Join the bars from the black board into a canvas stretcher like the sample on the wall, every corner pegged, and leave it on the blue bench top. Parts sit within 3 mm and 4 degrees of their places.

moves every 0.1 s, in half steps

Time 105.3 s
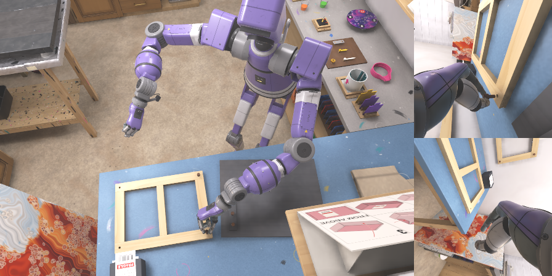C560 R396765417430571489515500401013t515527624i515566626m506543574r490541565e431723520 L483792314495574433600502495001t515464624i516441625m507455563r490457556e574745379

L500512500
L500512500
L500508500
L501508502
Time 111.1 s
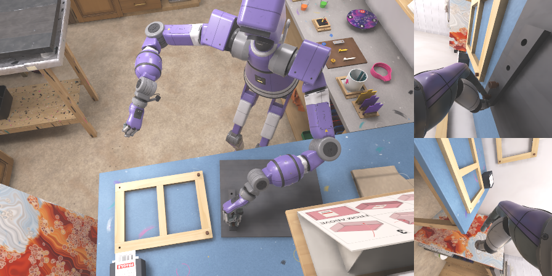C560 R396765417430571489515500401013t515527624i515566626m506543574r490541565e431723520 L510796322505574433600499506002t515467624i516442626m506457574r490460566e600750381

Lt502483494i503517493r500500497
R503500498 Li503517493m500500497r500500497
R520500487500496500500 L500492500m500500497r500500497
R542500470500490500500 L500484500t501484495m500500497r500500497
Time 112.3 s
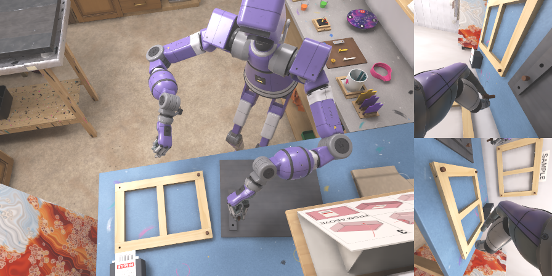C560 R433767390436572472540500409013t515527624i515566626m506543574r490541565e432737496 L517769321509574433599500512001t515466624i516443625m506456564r490458556e607738377

R592512436500480500500e519528427 L607472485502486499500
R594514435499480498500e525528425 L612486484503486500500
R589516436500482497500 L612494484501488502500
R591516434500482497500 L615498484500488500500
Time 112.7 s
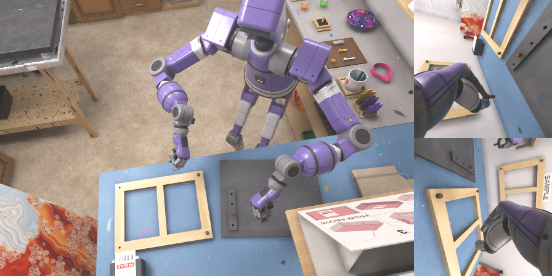C560 R452770376441573464552500415013t515527624i515566626m506543574r490541565e436743480 L540765318515574435598500522001t515466624i516443625m506455564r490458556e624731382

R591518434500480500500 L615500484500486500500
R589518438500480500500 L607500485500488500500
R589520438500480500500 L591500487500490500500
R588520437499480498500 L568500490502492499500
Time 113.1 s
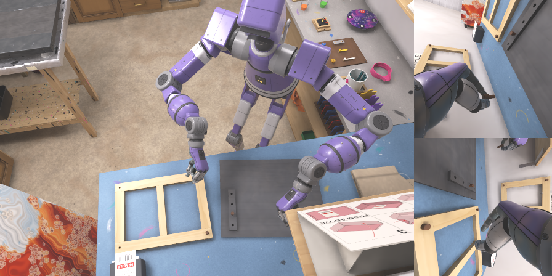C560 R471773362447573457564501423013t515527624i515566626m506543574r490541565e445747465 L562764314520574436595500530001t515466624i516443625m506455564r490458556e639723390

R589524436500480497500 L536502495
R589526436500480497500 L513500497
R588526437500482500500e554498435
R588526437500480500500
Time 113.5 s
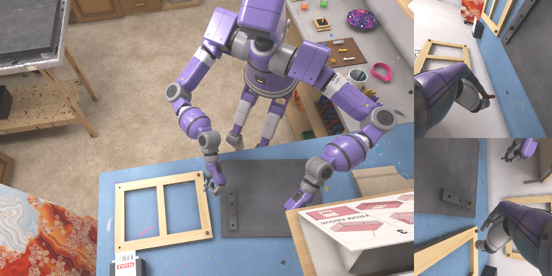C560 R489779348454574450574500433013t515527624i515566626m506543574r490541565e456748451 L567765314522574437595499532001t515466624i516443625m506455564r490458556e641721391

R588526437499480498500
R586528438500480497500
R570524450500484497500
R555518463499488498500
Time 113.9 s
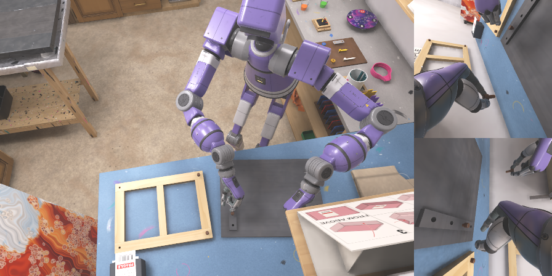C560 R507784335462574445582500443013t515527624i515566626m506543574r490541565e469747439 L567765314522574437595499532001t515466624i516443625m506455564r490458556e641721391

R528510481
R509504493
R499500498500500500500
hold
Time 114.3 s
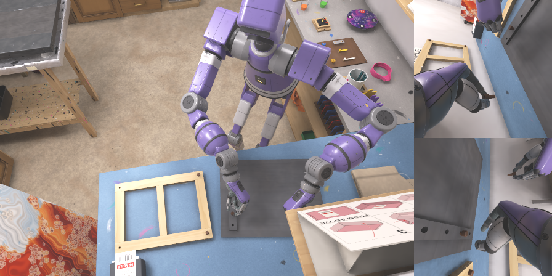C560 R510786332463574444584500445013t515527624i515566626m506543574r490541565e472747436 L567765314522574437595499532001t515466624i516443625m506455564r490458556e641721391

R500504500
R502524503
R504542505500498500500
R504542505
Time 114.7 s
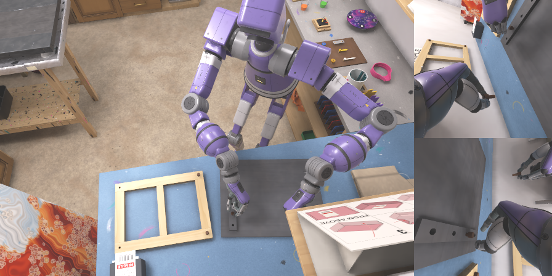C560 R511791333464574444584500446013t515527624i515566626m506543574r490541565e473748437 L567765314522574437595499532001t515466624i516443625m506455564r490458556e641721391

R501534502
R498524501 Lt503483494i503516494m500499499r500499500
R498518501
hold
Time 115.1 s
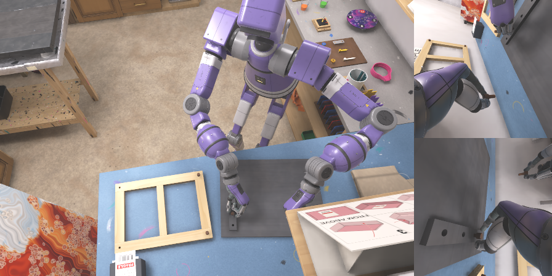C560 R511796333464574444584500446013t515527624i515566626m506543574r490541565e475751438 L567765314522574437595499532002t516465624i517443626m506454563r490457556e641721391

hold
hold
Rt500505500i500494500
hold
Ri500494500
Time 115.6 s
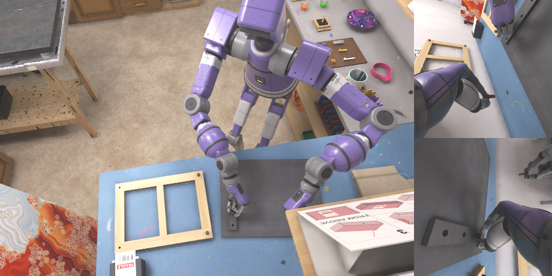C560 R511796333464574444584500446006t515531624i515561626m506543574r490541565e475751438 L567765314522574437595499532002t516465624i517442626m506454563r490457556e641721391

Rt500504500i501493500
Rt500504500i501494500
Rt500499500
Rt501506498i501492497m500500499
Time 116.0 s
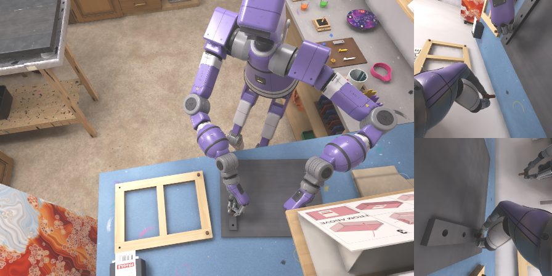C560 R511796333464574444584500446004t515531625i516558626m506543574r490541565e475751438 L567765314522574437595499532002t516465624i517442626m506454563r490457556e641721391

Rt501513495i502487494m500500497r500500497
Rt502519494i503484493
Rm500500497
R500496500m500500497r500500497
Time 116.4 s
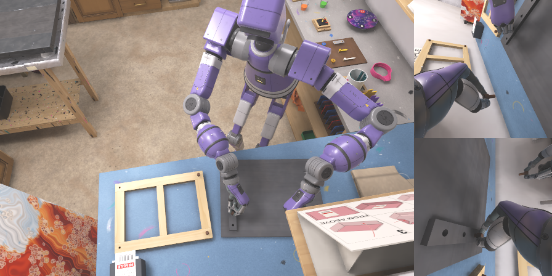C560 R511796333464574444584500446001t515534624i517557626m506544570r490541563e475751438 L567765314522574437595499532002t516465624i517442626m506454563r490457556e641721391

R500490500i502483493m500500497
R500478500m500500497r500501497
R500468500
R500456500m500500497r500501497
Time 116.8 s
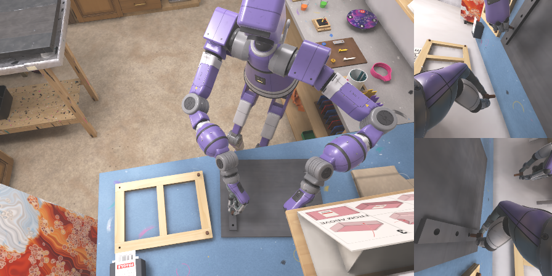C560 R511791333464574444584500446002t515534624i516557625m506544567r490542559e474749437 L567765314522574437595499532002t516465624i517442626m506454563r490457556e641721391

R498446501
R486440511500504500500m500500497r500501497
R464450528500508500500
R443466544500512500500
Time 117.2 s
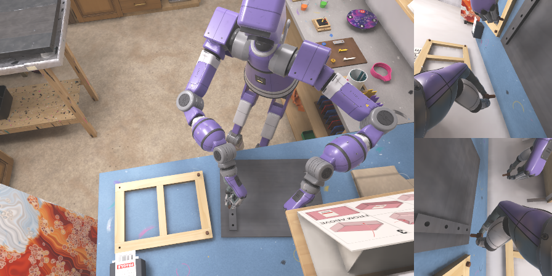C560 R506780337462574445582500443002t515534624i516557625m506544564r490543556e468746439 L567765313522574437595500532002t516465624i517442626m506454563r490457556e641721391

R434482552502514499500i502484494m500501498e440502544
R431494554502514499500
R428500554501514502500
R436502548501512502500
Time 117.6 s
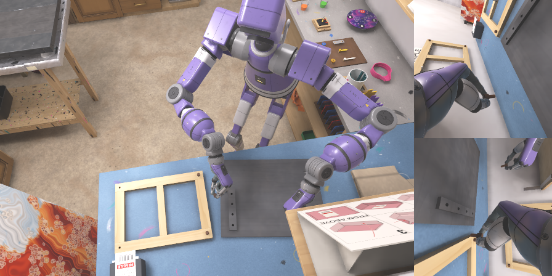C560 R491778349456574449576500435002t515534624i516557626m506545562r490543556e456748449 L567765314522574437595500532002t516465624i517442626m506454563r490457556e641721391

R448500538500510500500
R465500527500506500500
hold
hold
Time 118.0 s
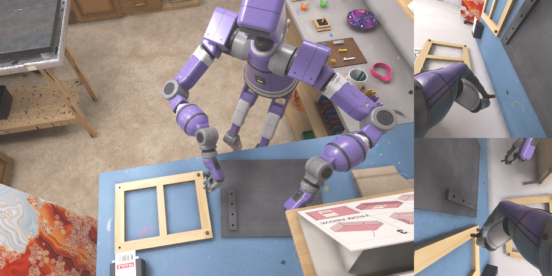C560 R485778353455574451574500432002t515534624i516557626m506545562r490543556e451749456 L567765314522574437595499532002t516465624i517442626m506454563r490457556e641721391

hold
R500500500
B502499498
B510494490
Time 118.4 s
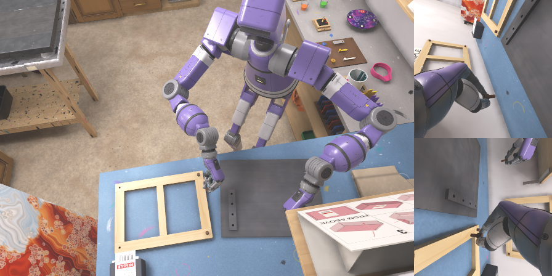C560 R485778354454574451573500432002t515534624i516557626m506545562r490543556e451748456 L566764313521574437595500532002t516465624i517442626m506454563r490457556e641721391

B522487480
B534480469
B543475460
B549471453
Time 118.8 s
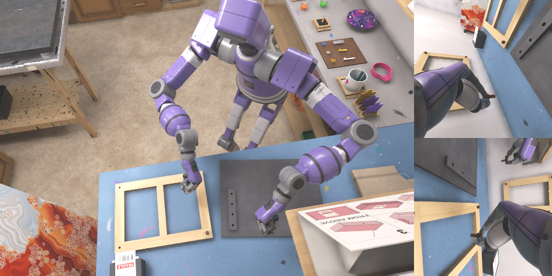C560 R457778353450574456566500425002t515534624i516557626m506545562r490543556e436748457 L534765305515574435597500522002t516465624i517442626m506454563r490457556e620721378

B555467448
B556465447
B555466448
B552468451
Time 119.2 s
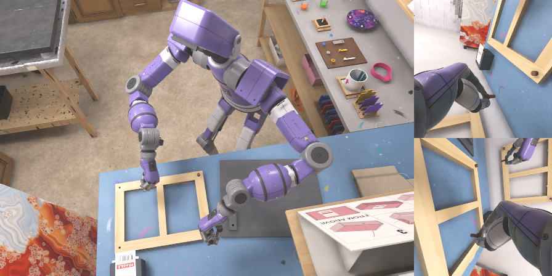C560 R413778357444574464554500416002t515534624i516557626m506545562r490543556e409748464 L482765299506575434600499507002t516465624i517442626m506454563r490457556e579721358

L504498502498500501500 B546472456
B537478464
B527484474
B516491484
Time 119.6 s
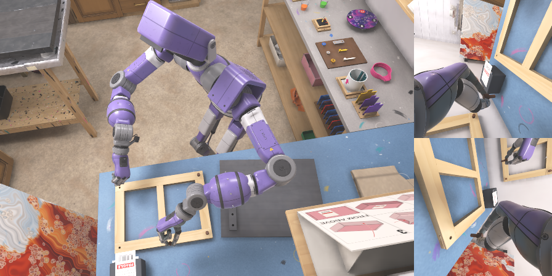C560 R386778364441574469546500411002t515534624i516557626m506545562r490543556e391748471 L449765299499574433600499498002t516465624i517442626m506454563r490457556e548721347

Lt503484494i502517493
hold
hold
hold
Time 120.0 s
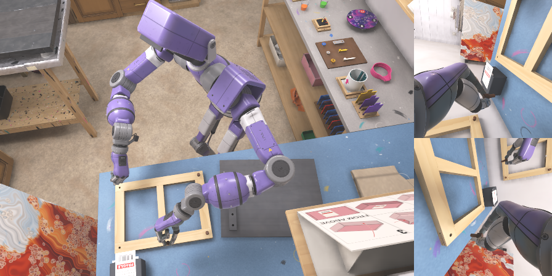C560 R387778364440574469546500411002t515534624i516557626m506545562r490543556e389748472 L449764299498574433600500497002t517465624i516443625m506454563r490457556e545721346

hold
hold
hold
hold
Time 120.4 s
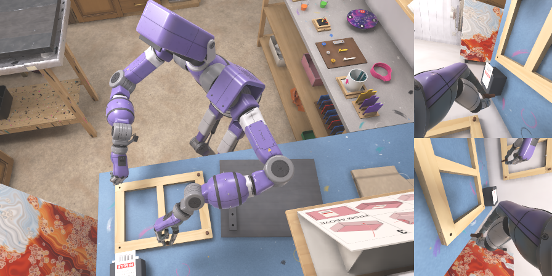C560 R386778364440574469546500411002t515534624i516557626m506545562r490543556e389748472 L449765299498574433600500497002t517465624i516443625m506454563r490457556e545721346

Rt503517494
hold
R500502500
R500516503
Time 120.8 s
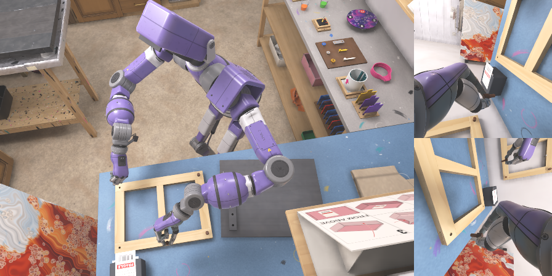C560 R386778364440574469546500411002t515534624i516557626m506545562r490543556e389748472 L449765299498574433600500497002t517465624i516443625m506454563r490457556e545721346

R498534504497500500500 Lt501485495
R496548505496500501500
R496552505
R500546503
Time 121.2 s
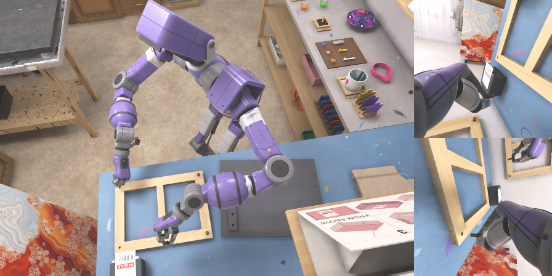C560 R385788365440573468546499411002t516534624i516557626m506545562r490543556e391753474 L449765299498574433600500497002t517465624i516443625m506454563r490457556e545721346

R501534502
R500520500
R500506500
hold
hold
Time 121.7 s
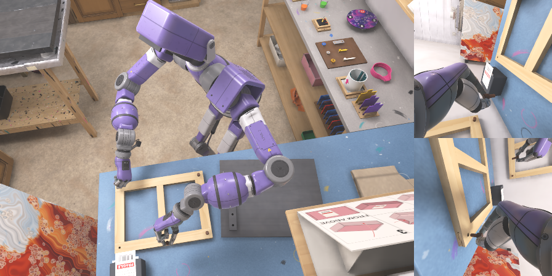C560 R386792365440573468546498411002t516534624i516557626m506545562r490543556e393755475 L449765299498574433600500497002t517465624i516443625m506454563r490457556e545721346

hold
R500504500
R499508498 Lt500484495
R499512498
R500512500
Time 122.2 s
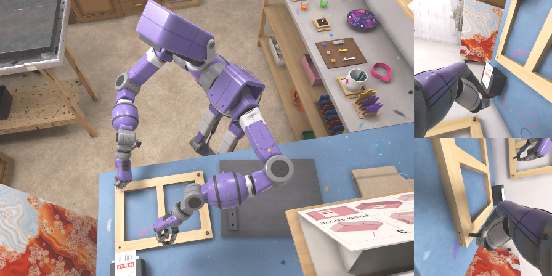C560 R385793365440573468546499411002t516534624i516557626m506545562r490543556e393755475 L449765299498574433600500497002t516465624i516443625m506454563r490457556e545721346

R500510500498500501500
R500508500
R500512500
R500516500
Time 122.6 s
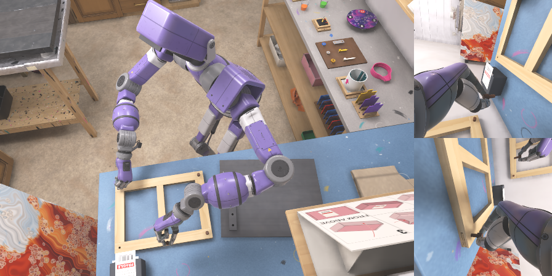C560 R386795365440573468546498411002t515534624i516557626m506545562r490543556e394756475 L449765299498574433600500497002t516465624i516443625m506454563r490457556e545721346

R499510498
R500508500
R500510500
R500510500
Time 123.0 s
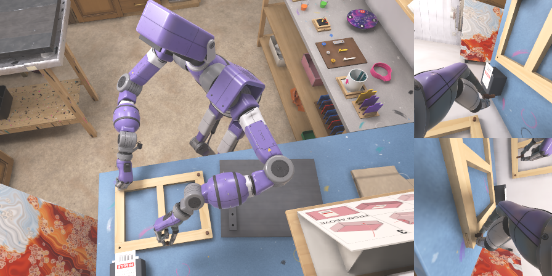C560 R385797365440573468546498411002t515534624i516557626m506545562r490543556e395757475 L449765299498574433600500497002t516465624i516443625m506454563r490457556e545721346

R500508500
hold
hold
Rt502511497i502489496
